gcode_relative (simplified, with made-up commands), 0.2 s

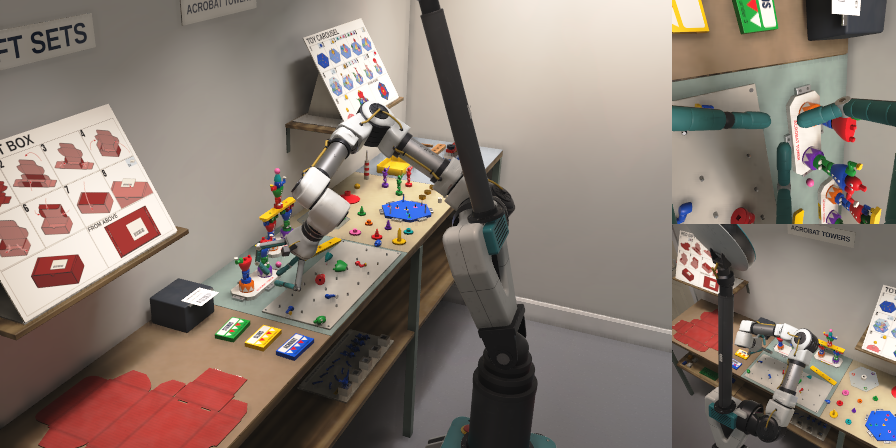R 605 139 69, 60 -1 -80, 62 -63 47, 29, tips 0 -21 168, 18 10 167, -18 11 167. Camera -228 1682 1002, 35 -84 -40, -92 -39 0

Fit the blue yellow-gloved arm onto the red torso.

G91 G1 X-14.7 Y3.3 Z-8.3 A1.3 B7.4 C-2.1 S29.0
